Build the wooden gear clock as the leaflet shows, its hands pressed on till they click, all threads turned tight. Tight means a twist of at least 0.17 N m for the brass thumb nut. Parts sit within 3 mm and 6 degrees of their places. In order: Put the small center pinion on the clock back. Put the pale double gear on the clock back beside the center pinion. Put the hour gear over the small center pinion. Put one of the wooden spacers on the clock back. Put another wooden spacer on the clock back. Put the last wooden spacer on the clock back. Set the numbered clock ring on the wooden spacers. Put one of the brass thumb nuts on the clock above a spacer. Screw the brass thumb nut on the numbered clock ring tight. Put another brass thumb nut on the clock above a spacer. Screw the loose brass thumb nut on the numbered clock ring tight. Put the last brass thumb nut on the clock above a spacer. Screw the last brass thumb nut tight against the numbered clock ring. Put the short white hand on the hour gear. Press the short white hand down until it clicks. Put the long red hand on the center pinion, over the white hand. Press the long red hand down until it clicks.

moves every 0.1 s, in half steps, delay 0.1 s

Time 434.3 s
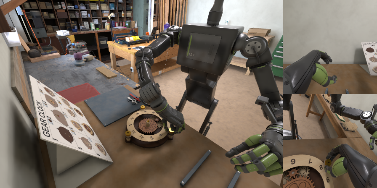C533 R536613351500600501599500484020t515529624i524564626m506564626r490540566l478539559e507555425 L563582300418557494535558574050t515485624i523421626m506421625r490459566l479461559e662598370

Rt501516495i499492497m499491496
Ri499491497r500500497l501501497
R500498503498502501500t500509498i499494498m500494498r500500497
R500496503498518501500l501501498
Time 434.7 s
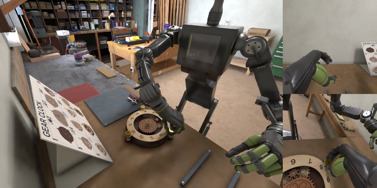C533 R536613351500600501599500483017t515531623i524563625m506563625r490540562l479539556e507555425 L563582300418557494535558574050t515485624i523421626m506421625r490459566l479461559e662598370

R499496506500538500500r500500497l500500498
R499498506500562500500t501511497l500500498e450498547
R499498506500578500500t502513496i499493498m500493497r500501497l500500498
R501498504500580500500t503514496m500492497l500501498
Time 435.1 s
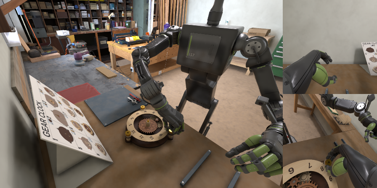C533 R536613351499600501587501452017t514531624i524563625m506563625r490540559l479540553e497555434 L563582300418557494535558574050t515485624i523421626m506421625r490459566l479461559e662598370

R501498504500574500500t503514496i498492498m500491497
R501498504500572500500r500501499l500501499
R501500504500570500500l500501499e487482512
R502500506500568500500e497518510
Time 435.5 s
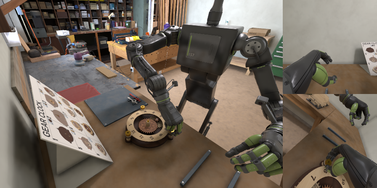C533 R536613351500600501550501413017t515531624i524563625m506563625r490542557l478541551e492550439 L563582300418557494535558574050t515485624i523421626m506421625r490459566l479461559e662598370

R501500504500570500500r499501499e508546507
R501500504500578503500
R502498503500588503500
R501500502501596502500
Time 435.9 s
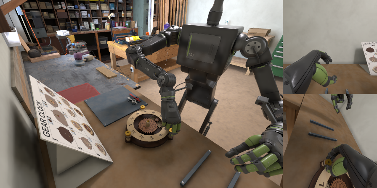C533 R536613351500600500498500400017t515531624i523563625m506563625r490542556l478542551e494558438 L563582300418557494535558574050t515485624i523421626m506421625r490459566l479461559e662598370

R501500502500604500500
R501498502501604502500
R501498502501604502500e576518438
R501500502501600502500e579506439
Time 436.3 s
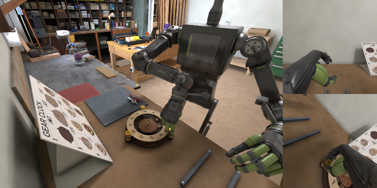C533 R537613351501600500431500428017t515531624i523562625m506562625r490543556l478542551e507563428 L563582300418557494535558574050t515485624i523421626m506421625r490459566l479461559e662598370

R501498502501594502500e576488441
R501498502501582502500e566474448
R501498502501566502500i499493498m500493497e556476458
R501498502501544502500t501507498i500497499m500496499
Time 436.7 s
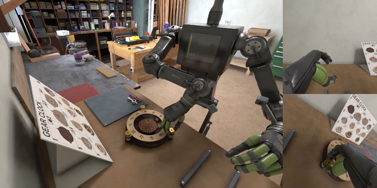C533 R537613350500600499401500484017t514530624i523562625m506562625r490543556l478542551e520560418 L563582300418557494535558574050t515485624i523421626m506421625r490459566l479461559e662598370

R501498504503524500500t500499500i500501500m500501500
R501498504502508499500t501498500i500503500m500502500
R501500504502498499500t501496500i500504500m500504500
R501500504500482500500t501494500i500506500m500506500r500499502l500499502e487490502
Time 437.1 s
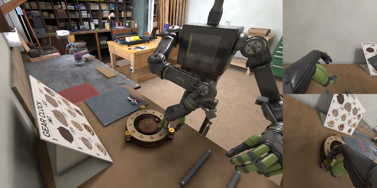C533 R537613350500600500400500499021t514528624i524564625m506565626r490543556l478542551e522560416 L563582300418557494535558574050t515485624i523421626m506421625r490459566l479461559e662598370

R501498504500464500500t501496500r500499504l500499503
R500496503500442500500r501497505l501497504
R501498504500424500500r500499506l501499505
R499498506500412500500
